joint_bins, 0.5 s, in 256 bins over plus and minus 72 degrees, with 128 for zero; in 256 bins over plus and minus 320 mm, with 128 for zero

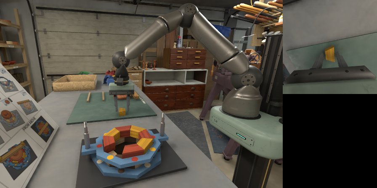R joints 38 41 33 95 -27 52 -79, 570 -143 39, 0 0 -100, 99 -10 0, 42. Torso joints 520. Base. Camera 646 517 293, -24 -93 -27, -97 24 1

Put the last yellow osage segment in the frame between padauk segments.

128 129 128 128 127 127 128 97 128 128 128 128
